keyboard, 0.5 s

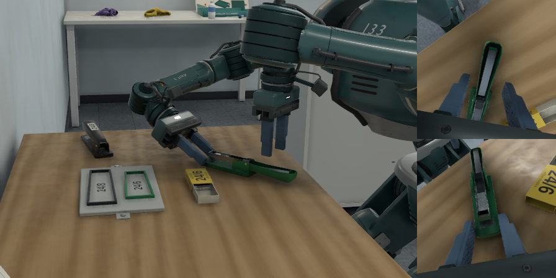R 2 427 1258, 71 50 -50, -57 0 -82, 33. L 137 374 1166, -1 100 0, -57 -1 -82, 46. Base. Camera 445, 0 29 96, 100 -1 0

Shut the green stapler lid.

R> x14 L> d22 f47 s14 x22
